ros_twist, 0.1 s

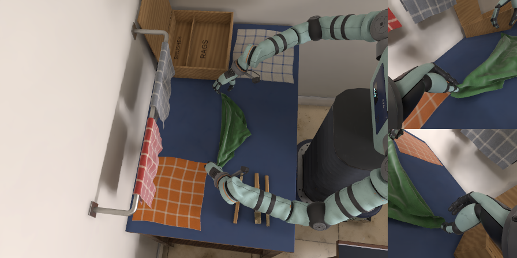R 601 -147 53, 10 13 -99, 93 34 13, 30, tips 13 18 104, 18 61 105, 4 61 105. L 605 177 37, -3 -37 -93, -90 42 -14, 0, tips 12 -38 105, 18 -43 106, 2 -40 106. Base. Camera 519 560 1364, 13 -37 -92, -99 -12 -9

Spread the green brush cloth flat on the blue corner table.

right_twist: {linear: {x: -0.066, y: 0.060, z: 0.055}, angular: {x: -0.10, y: 0.00, z: -0.12}}
right_gripper: {position: 0.030}
right_thumb: {thumb_x: 0.000, thumb_y: 0.000, thumb_z: 0.000}
right_index: {index_x: 0.000, index_y: 0.000, index_z: 0.000}
right_middle: {middle_x: 0.000, middle_y: 0.000, middle_z: 0.000}
left_twist: {linear: {x: 0.000, y: 0.000, z: 0.000}, angular: {x: 0.00, y: 0.00, z: 0.00}}
left_gripper: {position: 0.000}
left_thumb: {thumb_x: 0.000, thumb_y: 0.000, thumb_z: 0.000}
left_index: {index_x: 0.000, index_y: 0.000, index_z: 0.000}
left_middle: {middle_x: 0.000, middle_y: 0.000, middle_z: 0.000}
cmd_vel: {linear: {x: 0.000, y: 0.000}, angular: {z: 0.00}}
